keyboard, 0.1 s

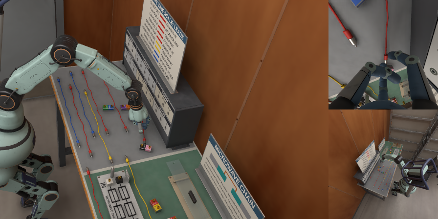R 100 1363 1288, 25 97 -3, 89 -24 -39, 31, tips 0 28 102, 18 11 146, -18 10 147. Base. Camera 1418, 11 68 72, 99 -16 0

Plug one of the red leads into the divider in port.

> f1 w1 i1 q4 l1
